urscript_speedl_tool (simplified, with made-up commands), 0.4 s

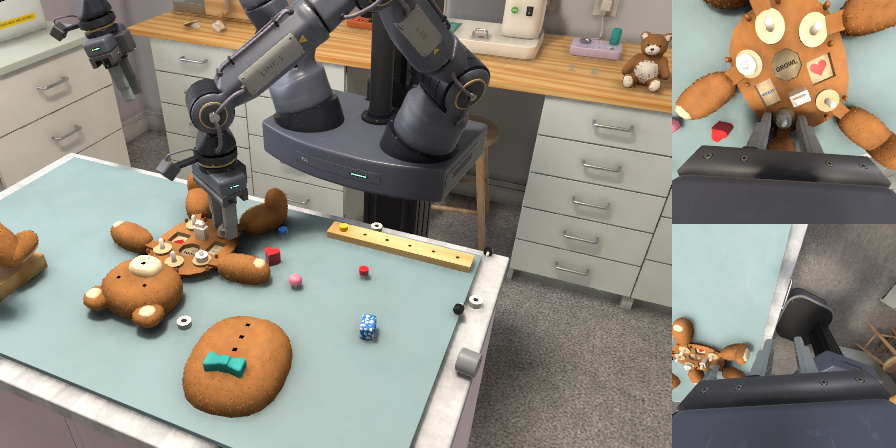R -413 440 1127, 26 97 -1, 3 0 100, 28. L -195 578 848, 0 100 0, -60 0 80, 35. Base. Camera 625, 0 56 83, 100 0 0

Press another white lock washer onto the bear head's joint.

right: speedl(in_tool([0.000, 0.001, 0.000, 0.00, 0.00, 0.00]), a=5)
right: rq_move(189)
left: speedl(in_tool([0.045, -0.045, -0.104, -0.01, 0.15, 0.13]), a=5)
left: rq_move(173)
set_base([0.000, 0.000, 0.000])
